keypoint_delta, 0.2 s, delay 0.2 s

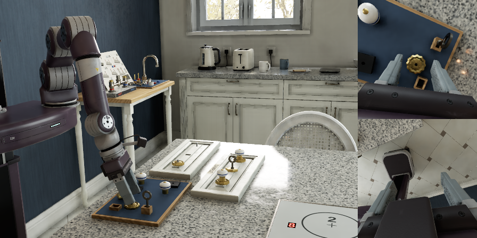R -483 266 955, 0 100 0, -50 0 -86, 94. L -150 502 1165, 35 94 -4, -13 1 -99, 59. Base. Camera 551, -1 24 97, 100 3 0

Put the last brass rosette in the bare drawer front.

R500500500500500500500500500 L498520501503499499503499499 B500500500
